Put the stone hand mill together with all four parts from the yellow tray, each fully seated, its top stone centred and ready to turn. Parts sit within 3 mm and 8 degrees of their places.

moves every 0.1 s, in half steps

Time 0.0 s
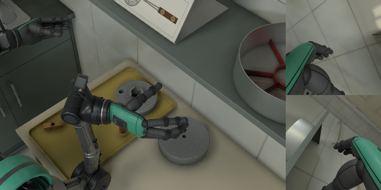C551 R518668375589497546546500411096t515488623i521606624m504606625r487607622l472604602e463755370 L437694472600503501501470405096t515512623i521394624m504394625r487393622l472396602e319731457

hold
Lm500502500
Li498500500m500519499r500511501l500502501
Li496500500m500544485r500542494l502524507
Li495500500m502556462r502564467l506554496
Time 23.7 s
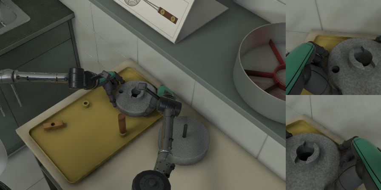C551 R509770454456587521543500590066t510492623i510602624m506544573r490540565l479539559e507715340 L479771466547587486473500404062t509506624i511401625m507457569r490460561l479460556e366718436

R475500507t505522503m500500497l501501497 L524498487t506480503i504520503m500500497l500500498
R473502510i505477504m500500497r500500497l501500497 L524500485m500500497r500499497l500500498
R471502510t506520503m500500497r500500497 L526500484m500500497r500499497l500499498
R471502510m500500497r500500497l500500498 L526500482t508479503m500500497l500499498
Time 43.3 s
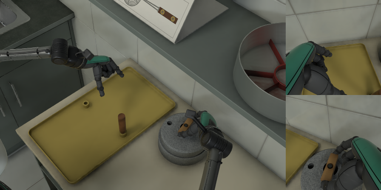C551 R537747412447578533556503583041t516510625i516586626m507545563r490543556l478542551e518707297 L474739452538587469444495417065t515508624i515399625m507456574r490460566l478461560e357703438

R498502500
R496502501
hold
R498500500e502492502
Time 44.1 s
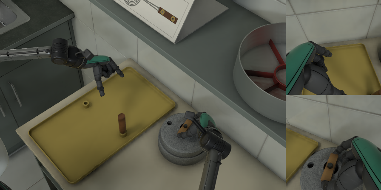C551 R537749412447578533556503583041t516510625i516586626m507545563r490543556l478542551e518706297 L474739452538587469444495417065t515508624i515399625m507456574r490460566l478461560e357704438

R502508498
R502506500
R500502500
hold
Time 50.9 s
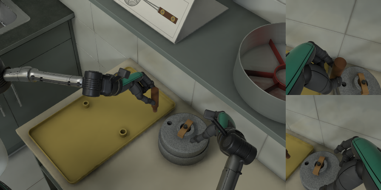C551 R545725396447578533555503583057t515498625i515596626m506543574r490540566l479539559e517701287 L510727426567571479471499404010t516471624i516437625m507455563r490457556l478459551e387707431

hold
hold
hold
L512500498498500500500
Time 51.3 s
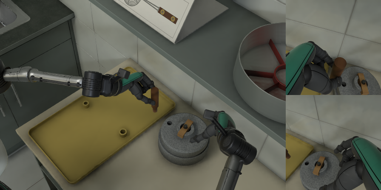C551 R545725396447578533555503583057t515498625i515596626m506543574r490540566l479539559e517701287 L510727426567571479471500404010t516471624i516437625m507455563r490457556l478459551e387707431

L525500495498500502500
L543502488498500502500
L553504487497500504500
L549514487
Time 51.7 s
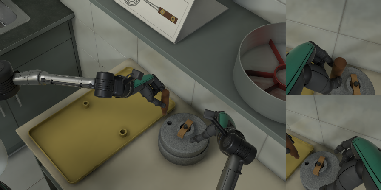C551 R545725396447578533556503583057t515498625i515596626m506543574r490540566l479539559e517701287 L519728424565572477470496405010t516471624i516437625m507455563r490457556l478459551e395706426

L533522491498500502500
L516532496e515508490
L504536499e504510497
L500534500
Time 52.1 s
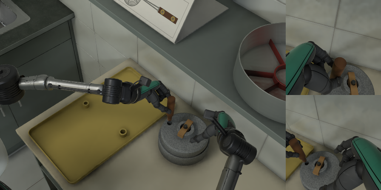C551 R545725396447578533555503583057t515498625i515596626m506543574r490540566l479539559e517701287 L522735423565572477470496405010t516471624i516437625m507455563r490457556l478459551e399708423

L500528500
L498516500
L498506500
hold
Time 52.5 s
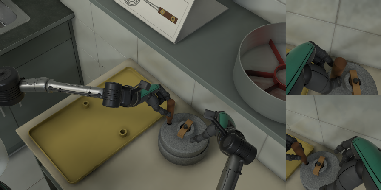C551 R545725396447578533555503583057t515498625i515596626m506543574r490540566l479539559e517701287 L522738423565572477470496405010t516471624i516437625m507455563r490457556l478459551e399710423

hold
hold
L502500498
L502502500
L502504500
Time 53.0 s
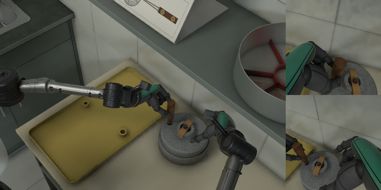C551 R545725396447578533555503583057t515498625i515596626m506543574r490540566l479539559e517701287 L522738423565572477470496405010t516471624i516437625m507455563r490457556l478459551e399710423

L500504500
L500502500
L500502500
L500502500
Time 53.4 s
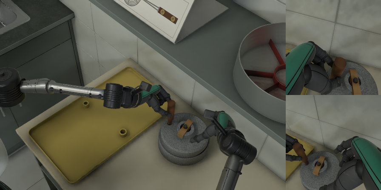C551 R545725396447578533555503583057t515498625i515596626m506543574r490540566l479539559e517701287 L522739423565572477470496405010t516471624i516437625m507455563r490457556l478459551e399711423

L500502500
L498502500
L498504500
L498506498
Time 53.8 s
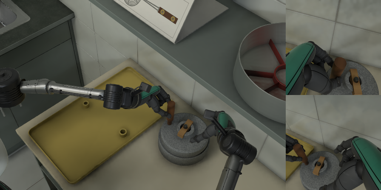C551 R545725396447578533555503583057t515498625i515596626m506543574r490540566l479539559e517701287 L522740423565572477470496405010t516471624i516437625m507455563r490457556l478459551e399711423

L500508498502500498500
L500510498
L498512498
L498512500
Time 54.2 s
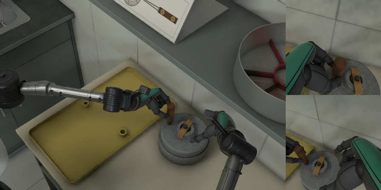C551 R545725396447578533555503583057t515498625i515596626m506543574r490540566l479539559e517701287 L522742423566572477470497405010t516471624i516437625m507455563r490457556l478459551e399712423

L500512500
L500510500
L500510498
L500510500
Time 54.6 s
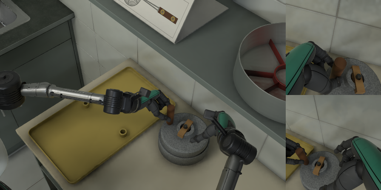C551 R545725396447578533555503583057t515498625i515596626m506543574r490540566l479539559e517701287 L522745423566572477470497405010t516471624i516437625m507455563r490457556l478459551e399714423

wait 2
Lt501484495i502515495
Lt501493498i501507498
Lt500501500i500499500
Lt500501500
Lt500502500i500498500
Lt500502500i500498500
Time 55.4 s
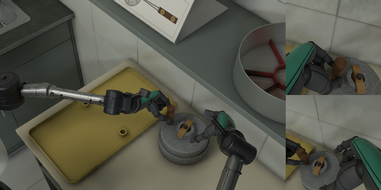C551 R545725396447578533555503583057t515498625i515596626m506543574r490540566l479539559e517701287 L522745423566572477470497405013t516473624i516435625m507455563r490457556l478459551e399714423

Lt500504500i500496500
Lt500509500i500491500m500501505r500502503l500500503
L498498498t499511500i499488500m500502507r500501503l500501503
Lm499502508r500502506l501502506
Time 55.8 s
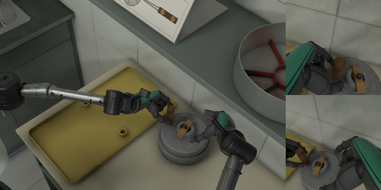C551 R545725396447578533555503583057t515498625i515596626m506543574r490540566l479539559e517701287 L522745423566572477470497405027t515482624i515425625m507457569r490458559l478459554e399714423

Lm499500506r500501503
Lr500500502l500500503
Lm500499503r500500502l500500502
Ll500500502
Lr500500502
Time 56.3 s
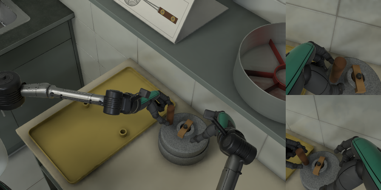C551 R545725396447578533555503583057t515498625i515596626m506543574r490540566l479539559e517701287 L522745423566572477470497405032t515485624i515422625m506456574r490459564l478461559e399714423

Lr500500502
Lr500500502
L498498500
Lr500501501
L488496504r500501501
L477492507e478492517
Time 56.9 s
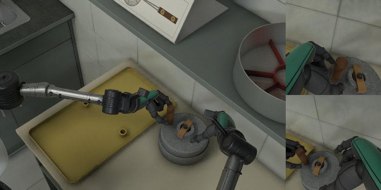C551 R545725396447578533555503583057t515498625i515596626m506543574r490540566l479539559e517701287 L521745423566572477470497405032t515485624i515422625m506456574r490460566l478461559e398714423

L457488510e463490527
L441484508
L425482496500500500500
L415484481
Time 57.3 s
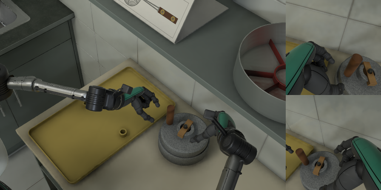C551 R545725396447578533555503583057t515498625i515596626m506543574r490540566l479539559e517701287 L508741424566572478471497404032t515485624i515422625m506456574r490460566l478461559e388713430

L413486471e431496529
L417488471
L434490477
L453494484
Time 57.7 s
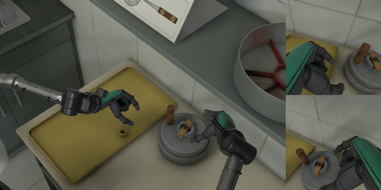C551 R545725396447578533555503583057t515498625i515596626m506543574r490540566l479539559e517701287 L492739419566571478471498404032t515485624i515422625m506456574r490460566l478461559e375713435

L475496491
hold
hold
L500500498
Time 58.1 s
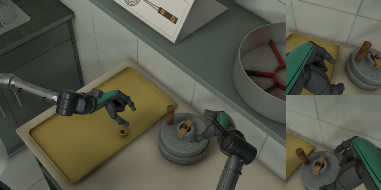C551 R545725396447578533555503583057t515498625i515596626m506543574r490540566l479539559e517701287 L490739418566572478471497404032t515485624i515422625m506456574r490460566l478461559e372713436

hold
hold
hold
hold
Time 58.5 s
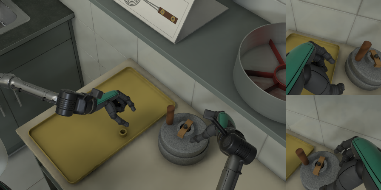C551 R545725396447578533555503583057t515498625i515596626m506543574r490540566l479539559e517701287 L490739418566572478471497404032t515485624i515422625m506456574r490460566l478461559e372713436

hold
hold
hold
hold
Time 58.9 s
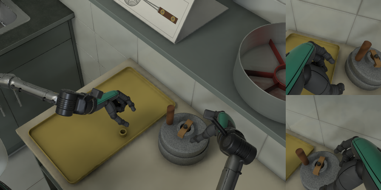C551 R545725396447578533555503583057t515498625i515596626m506543574r490540566l479539559e517701287 L490739418566572478471497404032t515485624i515422625m506456574r490460566l478461559e372713435

done
